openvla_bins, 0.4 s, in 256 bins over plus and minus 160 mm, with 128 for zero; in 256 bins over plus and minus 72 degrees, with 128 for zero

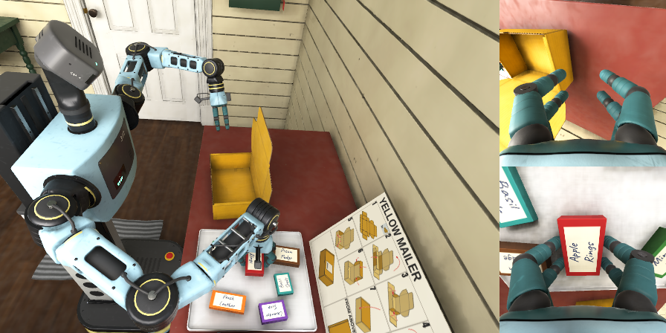R 15 279 855, -8 71 70, -100 -7 -3, 52, tips 18 -34 131, 19 34 131, -19 34 131, -19 -34 131. L -110 -167 1128, 12 92 37, -11 -36 93, 46, tips 18 31 131, 19 -31 131, -19 -31 131, -19 31 131. Base. Camera 1594, 8 -72 -69

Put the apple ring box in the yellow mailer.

130 112 113 128 128 128 77 128 136 126 128 116 124 128 116 124 128 140 124 128 128 128 128 128 128 105 128 128 128 128 128 128 128 128 128 128 128 128 128 128 128
